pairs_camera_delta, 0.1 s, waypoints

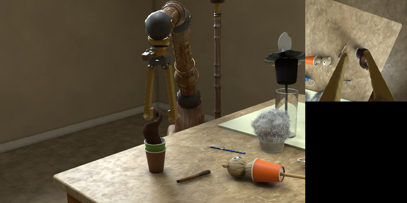R 28 51 1509, 2 98 21, -92 -7 39, 70. Camera 669, -4 -96 -26

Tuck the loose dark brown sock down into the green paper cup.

position x=+0 y=-8 z=-4 rotation rx=-0.1 ry=+0.0 rz=-0.1
